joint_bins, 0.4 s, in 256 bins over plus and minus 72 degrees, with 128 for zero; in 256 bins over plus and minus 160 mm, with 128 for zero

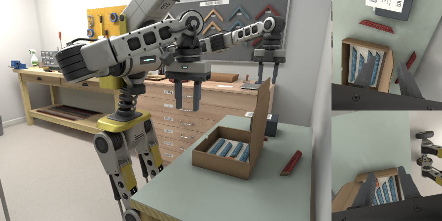R joints 97 57 -78 97 98 -107 -51, 444 -291 248, -1 3 -100, -100 -5 1, 40. L joints 103 16 -88 48 97 -102 -57, 580 147 262, -1 -3 -100, 100 1 -1, 40. Torso joints 446. Base. Camera 711 -847 417, -50 82 -29, 86 52 -1

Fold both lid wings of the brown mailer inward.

132 93 124 78 121 129 114 92 125 117 127 111 127 131 122 92 129 128 128 128
